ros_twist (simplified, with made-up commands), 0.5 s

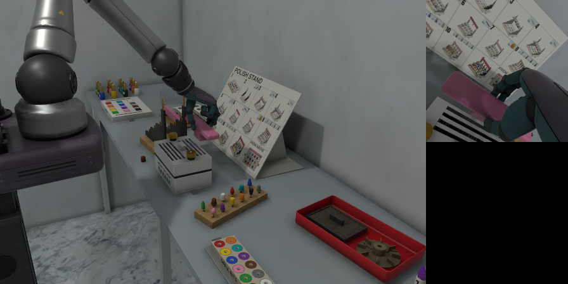R 493 126 168, 1 0 -100, 100 -6 1, 34, tips 15 22 124, 24 70 125, 6 70 125, -10 43 56, -22 42 50. Base. Camera -23 -860 599, 45 80 -40, 87 -49 1

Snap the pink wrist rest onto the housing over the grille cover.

twist: {linear: {x: -0.096, y: 0.006, z: -0.016}, angular: {x: 0.00, y: 0.00, z: 0.00}}
gripper: {position: 0.019}
thumb: {thumb_x: 0.000, thumb_y: 0.000, thumb_z: 0.000}
index: {index_x: 0.000, index_y: 0.000, index_z: 0.000}
middle: {middle_x: 0.000, middle_y: 0.000, middle_z: 0.000}
ring: {ring_x: 0.000, ring_y: 0.000, ring_z: 0.000}
little: {little_x: 0.000, little_y: 0.000, little_z: 0.000}
cmd_vel: {linear: {x: 0.000, y: 0.000}, angular: {z: 0.000}}
